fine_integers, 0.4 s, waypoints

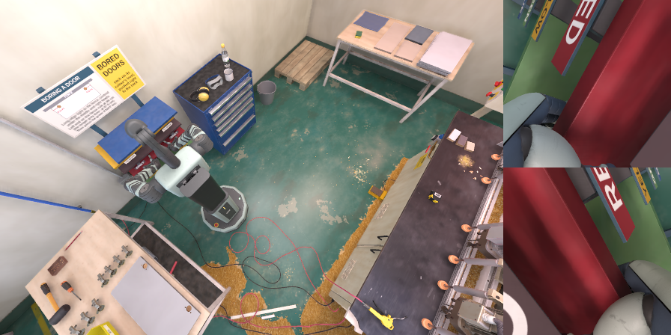R 656 -76 14, 98 18 10, 10 0 -99, 40, tips 12 14 104, 18 67 105, 3 67 105, -10 66 102. L 645 102 12, 98 -16 8, -9 -3 100, 37, tips 12 -16 104, 18 -66 105, 4 -66 105, -10 -65 102. Base. Camera -621 -6 1390, 32 -26 -91, -75 -65 -8
65564,-7605,1436,-12212,9973,-11225,4022,1229,1404,10428,1757,6686,10517,331,6686,10496,-996,6606,10191,64462,10237,1240,12421,10110,11587,3729,1240,-1601,10422,1753,-6585,10527,394,-6595,10507,-1002,-6531,10204,0,0,0

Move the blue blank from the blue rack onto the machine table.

56691,-7681,1051,-12351,10105,-11142,3825,1237,1374,10479,1780,6433,10518,309,6511,10582,-1076,6491,10172,55808,10122,1209,12482,10173,11523,3850,1248,-1457,10425,1802,-6503,10508,295,-6519,10491,-1001,-6556,10183,-13,4,1
